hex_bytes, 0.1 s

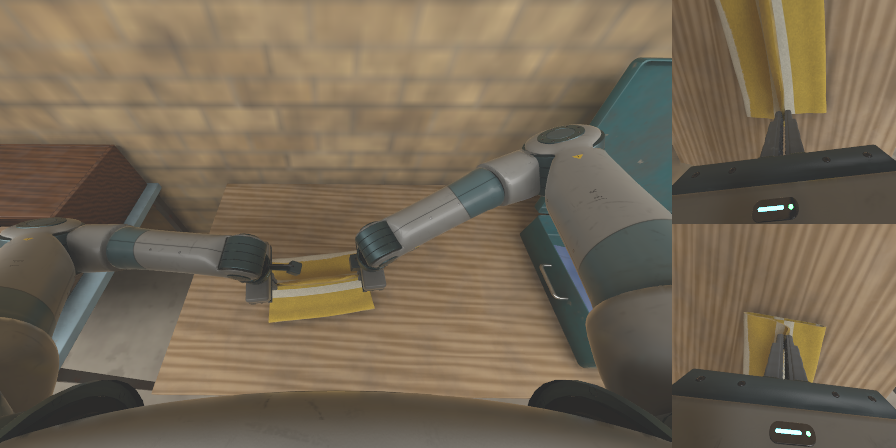R 74 660 302, -2 98 21, 11 21 -97, 4. L -174 660 274, -3 98 21, 11 21 -97, 5. Base. Head 0 54. Camera 748, 0 81 59, 100 0 0

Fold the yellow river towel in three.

7FF85E838817805802FFF80085A83C8187F67FDFFF800800800800800
